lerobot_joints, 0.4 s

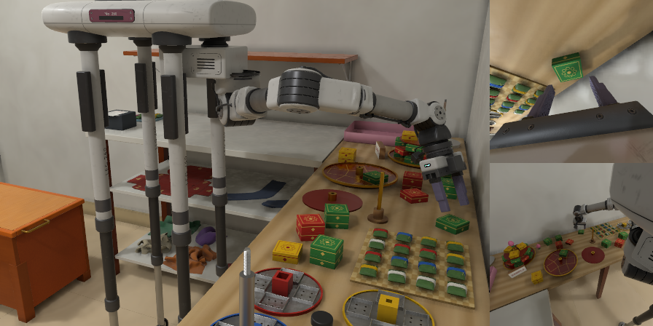R joints 53 107 -102 98 -103 73 -92, 841 -117 64, 35 -29 -89, 64 77 0, 67. Torso joints 564. Base. Camera 654 -1218 479, -29 91 -30, 95 31 1
{"j1.pos": 53.3, "j2.pos": 106.7, "j3.pos": -102.2, "j4.pos": 98.0, "j5.pos": -102.8, "j6.pos": 73.3, "j7.pos": -91.7, "grip.pos": 61, "t1.pos": 563.7, "forward.pos": 0.0, "left.pos": 0.0, "turn_left.pos": 0.0}

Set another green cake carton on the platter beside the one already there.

{"j1.pos": 52.7, "j2.pos": 105.4, "j3.pos": -104.0, "j4.pos": 98.1, "j5.pos": -104.9, "j6.pos": 72.3, "j7.pos": -90.2, "grip.pos": 61, "t1.pos": 563.8, "forward.pos": -0.1, "left.pos": -0.1, "turn_left.pos": 0.0}
